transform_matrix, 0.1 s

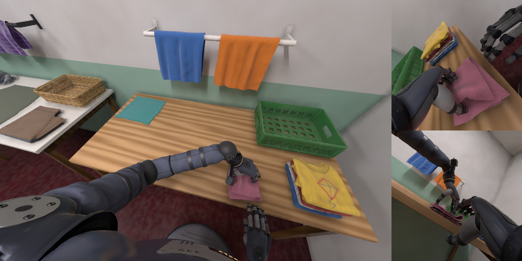R 273 -161 12, 88 4 -47, 47 2 88, 68, tips 15 6 124, 21 88 126, 4 88 125, -13 89 121, -28 90 109. L 414 -138 25, 4 -2 -100, -6 100 -2, 73, tips 15 -3 125, 21 -91 125, 4 -91 125, -12 -91 122, -28 -93 108. Base. Head 14 48. Camera 126 19 629, 65 16 -74, 24 -97 0
right matrix: -0.051 0.470 0.881 0.273 0.999 0.025 0.045 -0.161 -0.001 0.882 -0.471 0.012; gripper: 0.068; thumb: 0.015 0.006 0.124; index: 0.021 0.088 0.126; middle: 0.004 0.088 0.125; ring: -0.013 0.089 0.121; little: -0.028 0.090 0.109
left matrix: -0.998 -0.057 0.040 0.414 -0.057 0.998 -0.019 -0.138 -0.039 -0.022 -0.999 0.025; gripper: 0.073; thumb: 0.015 -0.003 0.125; index: 0.021 -0.091 0.125; middle: 0.004 -0.091 0.125; ring: -0.012 -0.091 0.122; little: -0.028 -0.093 0.108
base: 0.000 0.000 0.000
head: 0.243 0.839

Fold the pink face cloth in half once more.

right matrix: -0.051 0.470 0.881 0.273 0.999 0.025 0.045 -0.161 -0.001 0.882 -0.471 0.011; thumb: 0.015 0.005 0.124; index: 0.021 0.088 0.125; middle: 0.004 0.089 0.125; little: -0.027 0.090 0.109
left matrix: -0.998 -0.055 0.038 0.397 -0.056 0.998 -0.016 -0.151 -0.037 -0.018 -0.999 0.023; gripper: 0.074; index: 0.021 -0.092 0.125
head: 0.240 0.839
